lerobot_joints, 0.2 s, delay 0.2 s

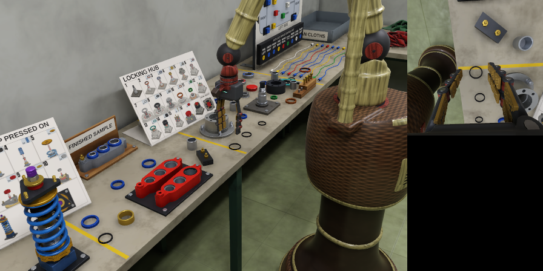R joints -45 14 34 107 1 24 119, 358 329 108, 0 1 -100, 97 25 0, 60. Torso joints 257. Base. Camera -621 1229 799, 69 -54 -48, -64 -77 -5
{"j1.pos": -44.7, "j2.pos": 13.6, "j3.pos": 34.3, "j4.pos": 107.1, "j5.pos": 1.3, "j6.pos": 24.5, "j7.pos": 119.2, "grip.pos": 45, "t1.pos": 257.1, "forward.pos": 0.0, "left.pos": 0.0, "turn_left.pos": 0.0}

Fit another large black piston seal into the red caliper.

{"j1.pos": -40.8, "j2.pos": 16.6, "j3.pos": 37.7, "j4.pos": 107.1, "j5.pos": 0.1, "j6.pos": 18.5, "j7.pos": 116.2, "grip.pos": 45, "t1.pos": 257.0, "forward.pos": 0.0, "left.pos": 0.0, "turn_left.pos": 0.0}
